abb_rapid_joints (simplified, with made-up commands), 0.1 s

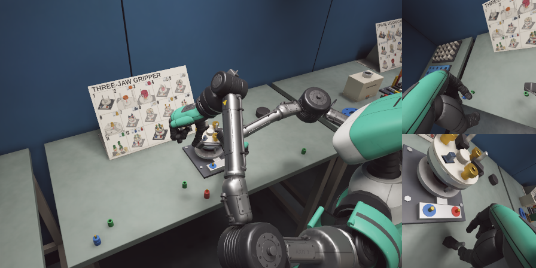R joints 121 -6 -103 70 91 -115 126, 505 37 76, -18 -10 -98, 48 -87 0, 17, tips 15 24 124, 15 69 125, 6 43 74, -10 40 66, -22 39 60. L joints 146 56 -90 96 85 -102 55, 519 280 332, 1 0 -100, -94 -34 -1, 15, tips 15 -26 124, 15 -68 126, 6 -43 74, -10 -40 66, -22 -39 60. Torso joints 162. Base. Camera 107 735 840, 49 -61 -62, -77 -64 2
T_ROB_R: MoveAbsJ [121.4,-5.9,-103.5,70.3,91.2,-115.2,126.3], v10, fine, tool0;
T_ROB_R: g_MoveTo 16.8;
T_ROB_R: Set_thumb [14.6,24.4,124.4];
T_ROB_R: Set_index [14.8,69.4,125.4];
T_ROB_R: Set_middle [6.0,43.2,74.1];
T_ROB_R: Set_ring [-9.8,40.3,65.7];
T_ROB_R: Set_little [-21.6,39.0,59.8];
T_ROB_L: MoveAbsJ [145.9,56.3,-90.4,96.5,85.1,-102.4,55.2], v10, fine, tool0;
T_ROB_L: g_MoveTo 14.6;
T_ROB_L: Set_thumb [15.5,-26.0,124.3];
T_ROB_L: Set_index [14.8,-67.7,125.7];
T_ROB_L: Set_middle [6.5,-43.4,74.2];
T_ROB_L: Set_ring [-10.0,-40.4,66.0];
T_ROB_L: Set_little [-21.6,-39.1,59.7];
Set_torso [162.2];
Set_base [0.0,0.0,0.0];

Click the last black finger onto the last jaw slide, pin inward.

T_ROB_R: MoveAbsJ [119.8,-5.4,-103.5,71.3,90.0,-114.7,127.1], v80, fine, tool0;
T_ROB_R: g_MoveTo 16.4;
T_ROB_R: Set_thumb [14.8,24.7,124.3];
T_ROB_R: Set_index [14.5,69.6,125.4];
T_ROB_R: Set_middle [6.0,43.1,74.2];
T_ROB_R: Set_ring [-9.9,40.2,65.2];
T_ROB_R: Set_little [-20.9,38.9,59.2];
T_ROB_L: MoveAbsJ [145.7,56.2,-90.5,96.5,85.1,-102.3,55.2], v10, fine, tool0;
T_ROB_L: g_MoveTo 14.7;
T_ROB_L: Set_thumb [15.3,-26.1,124.3];
T_ROB_L: Set_index [14.6,-67.5,125.6];
T_ROB_L: Set_middle [6.3,-43.6,73.6];
T_ROB_L: Set_little [-21.0,-39.1,59.1];
Set_base [0.0,0.1,0.0];
